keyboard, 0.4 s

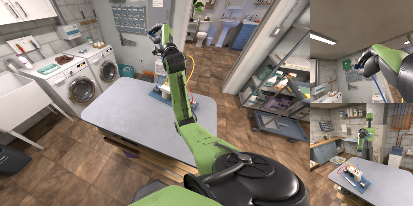R -11 140 575, -62 20 76, 43 -73 54, 9, tips 15 35 124, 25 58 125, 7 60 125, -10 43 55. Base. Head -21 47. Camera 678, 0 73 68, 100 0 0

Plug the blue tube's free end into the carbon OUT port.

> x9
